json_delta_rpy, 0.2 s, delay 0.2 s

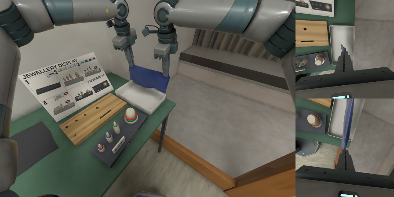R 647 -22 274, 17 -10 -98, 90 -38 20, 2. L 728 174 274, 18 -8 -98, 90 -38 20, 2. Base. Head 7 43. Camera 139 10 567, 72 9 -68, 12 -99 0

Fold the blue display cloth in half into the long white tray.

{"right": {"position": {"x": 17.9, "y": 10.2, "z": -7.7}, "rotation": {"roll": -0.7, "pitch": -1.4, "yaw": -1.8}}, "left": {"position": {"x": 24.4, "y": 5.9, "z": -7.3}, "rotation": {"roll": -0.4, "pitch": -1.4, "yaw": -1.8}}}
